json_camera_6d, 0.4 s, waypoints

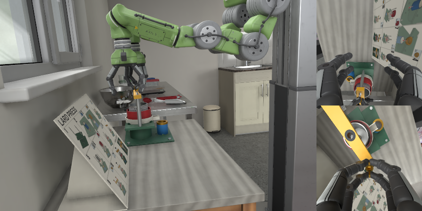R -95 -86 1071, 8 98 21, 91 2 -42, 0, tips 18 -6 145, 18 7 145, -18 7 146, -18 -6 146. L -113 -56 891, 7 98 21, -99 9 -8, 80, tips 18 48 146, 18 -48 146, -18 -48 147, -18 48 147. Base. Camera 399, -7 -98 -21
{"right": {"position": [-0.095, -0.086, 1.071], "rotation": [0.413, -0.218, 0.884, 0.908, 0.017, -0.419], "gripper": 0.000, "thumb": [0.018, -0.006, 0.145], "index": [0.018, 0.007, 0.145], "middle": [-0.018, 0.007, 0.146], "ring": [-0.018, -0.006, 0.146]}, "left": {"position": [-0.113, -0.056, 0.891], "rotation": [0.101, 0.201, -0.974, -0.992, 0.093, -0.084], "gripper": 0.080, "thumb": [0.018, 0.048, 0.146], "index": [0.018, -0.048, 0.146], "middle": [-0.018, -0.048, 0.147], "ring": [-0.018, 0.048, 0.147]}, "base": [0.000, 0.000, 0.000]}

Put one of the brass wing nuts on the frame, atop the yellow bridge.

{"right": {"position": [-0.094, -0.074, 1.074], "rotation": [0.413, -0.218, 0.884, 0.908, 0.017, -0.420], "gripper": 0.000, "thumb": [0.018, 0.022, 0.126], "index": [0.018, -0.034, 0.113], "middle": [-0.018, -0.035, 0.113], "ring": [-0.018, 0.037, 0.112]}, "left": {"position": [-0.113, -0.056, 0.891], "rotation": [0.101, 0.200, -0.975, -0.992, 0.093, -0.084], "gripper": 0.081, "thumb": [0.018, 0.048, 0.146], "index": [0.018, -0.048, 0.146], "middle": [-0.018, -0.048, 0.147], "ring": [-0.018, 0.048, 0.147]}, "base": [0.000, 0.000, 0.000]}
